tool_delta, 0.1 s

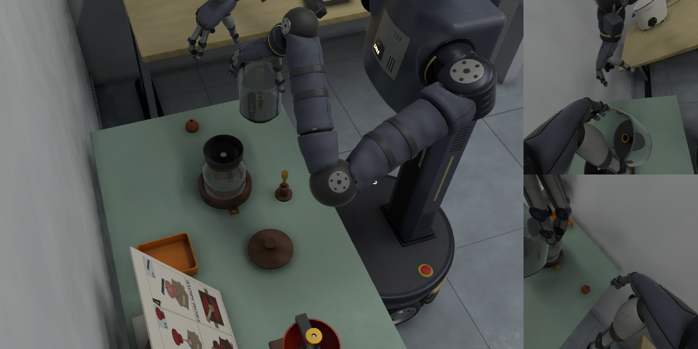R -108 895 1155, 0 100 0, -84 0 -55, 96, tips 15 -12 123, 24 106 124, 7 107 125, -10 40 66, -21 39 60. L 5 848 984, 0 100 0, 80 0 -60, 96, tips 15 11 123, 21 -106 124, 3 -104 126, -12 -100 122, -28 -100 105. Camera 1107, 1 77 63, 100 -1 0

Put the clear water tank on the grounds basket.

R500500500t500500500i501500500m500500500l500500499 L471497461500500500489t500473504i499516504m500511501r501502500l500500500
